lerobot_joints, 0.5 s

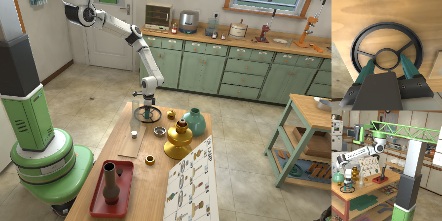R joints -58 69 131 90 -62 -52 -52, 669 65 12, 0 0 -100, 4 -100 0, 76. Torso joints 608. Base. Camera 782 -1097 840, 0 83 -56, 99 6 9
{"j1.pos": -58.4, "j2.pos": 69.0, "j3.pos": 131.4, "j4.pos": 90.2, "j5.pos": -62.4, "j6.pos": -52.0, "j7.pos": -52.0, "grip.pos": 81, "t1.pos": 608.4, "forward.pos": 0.0, "left.pos": 0.0, "turn_left.pos": 0.0}

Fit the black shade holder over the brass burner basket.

{"j1.pos": -58.4, "j2.pos": 69.1, "j3.pos": 131.4, "j4.pos": 90.3, "j5.pos": -62.5, "j6.pos": -52.1, "j7.pos": -52.0, "grip.pos": 65, "t1.pos": 608.4, "forward.pos": 0.2, "left.pos": 0.1, "turn_left.pos": 0.0}
